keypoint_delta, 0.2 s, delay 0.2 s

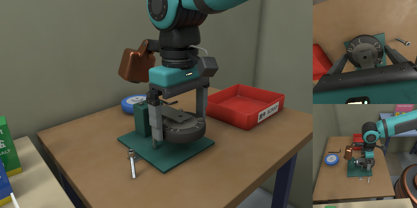R 36 227 434, 0 100 0, -78 0 -63, 110. Camera 296, -2 39 92, 100 6 0

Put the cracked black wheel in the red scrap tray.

R500505500
